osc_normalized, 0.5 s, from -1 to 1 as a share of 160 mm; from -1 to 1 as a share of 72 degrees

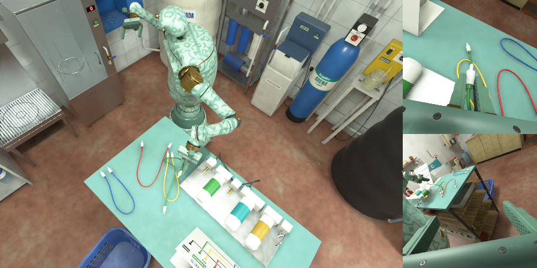R 331 -286 242, 33 89 -31, 86 -41 -29, 110. L 237 666 155, 52 49 -70, 72 -70 5, 14. Base. Camera 354 1061 1186, -23 -47 -85, -95 29 9

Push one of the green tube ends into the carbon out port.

[0.000, 0.000, 0.000, 0.000, 0.000, 0.000, -1.00, -0.639, -0.248, 0.017, 0.031, -0.019, -0.067, 1.00, 0.000, 0.000, 0.000]
